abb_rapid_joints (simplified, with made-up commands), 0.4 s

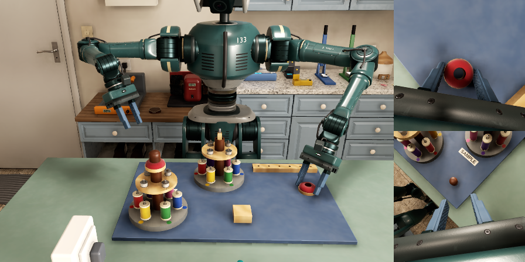R joints 107 91 -106 123 -78 66 -25, 384 -316 189, 27 39 -88, 82 -57 0, 43. L joints 93 56 -124 95 -80 30 -19, 516 252 28, 32 -38 -87, -77 -64 0, 55. Torso joints 471. Base. Camera 1435 -66 643, -91 -3 -42, -3 100 -1
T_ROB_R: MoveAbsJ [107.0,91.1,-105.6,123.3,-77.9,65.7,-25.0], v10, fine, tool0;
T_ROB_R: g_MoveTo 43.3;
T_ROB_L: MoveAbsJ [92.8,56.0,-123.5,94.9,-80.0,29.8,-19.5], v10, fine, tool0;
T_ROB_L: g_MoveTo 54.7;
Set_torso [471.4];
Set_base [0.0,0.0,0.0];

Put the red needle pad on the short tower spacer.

T_ROB_L: MoveAbsJ [96.5,56.7,-123.3,98.1,-81.5,32.8,-15.8], v80, fine, tool0;
T_ROB_L: g_MoveTo 44.9;
Set_base [-0.1,-0.1,0.0];
